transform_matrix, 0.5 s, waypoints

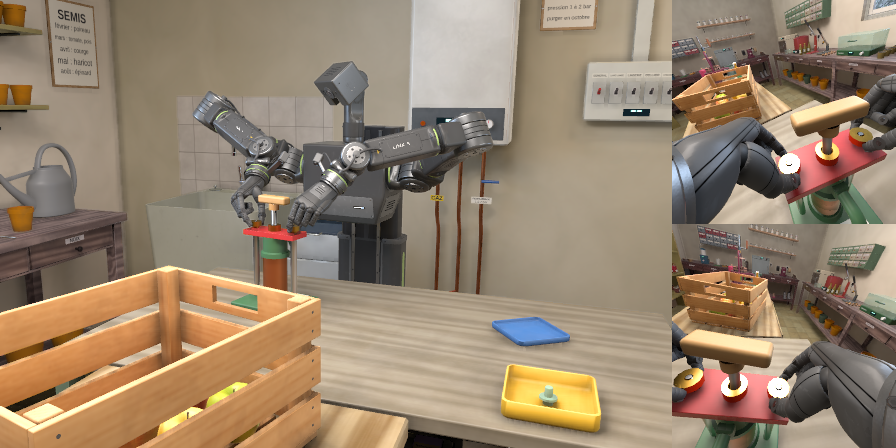R 560 -22 1039, 21 46 -86, 92 -39 2, 10, tips 11 24 104, 13 55 105, 6 36 55, -8 34 50, -18 34 45. L 570 89 1039, -2 -49 -87, -100 5 -1, 11, tips 13 -23 104, 12 -56 106, 6 -37 53, -8 -34 48, -18 -34 44. Base. Camera 1689 731 1302, -88 -43 -20, -44 90 1
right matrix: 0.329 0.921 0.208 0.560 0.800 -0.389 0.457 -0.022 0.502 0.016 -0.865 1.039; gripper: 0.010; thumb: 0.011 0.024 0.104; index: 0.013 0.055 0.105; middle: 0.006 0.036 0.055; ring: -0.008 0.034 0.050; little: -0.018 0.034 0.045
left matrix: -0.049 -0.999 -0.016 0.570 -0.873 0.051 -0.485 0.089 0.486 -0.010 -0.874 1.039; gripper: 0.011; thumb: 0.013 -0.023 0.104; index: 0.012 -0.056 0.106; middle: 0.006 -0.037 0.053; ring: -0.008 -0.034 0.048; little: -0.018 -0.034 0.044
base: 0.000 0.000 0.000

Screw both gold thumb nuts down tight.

right matrix: 0.816 0.331 0.475 0.559 0.297 -0.944 0.146 -0.020 0.496 0.022 -0.868 1.040; gripper: 0.000; thumb: 0.015 0.035 0.101; index: 0.014 0.043 0.101; middle: 0.006 0.037 0.053; ring: -0.008 0.035 0.047; little: -0.018 0.034 0.044
left matrix: -0.674 -0.638 -0.372 0.572 -0.545 0.770 -0.332 0.089 0.498 -0.021 -0.867 1.039; gripper: 0.000; thumb: 0.013 -0.036 0.101; index: 0.014 -0.040 0.101; middle: 0.006 -0.038 0.053
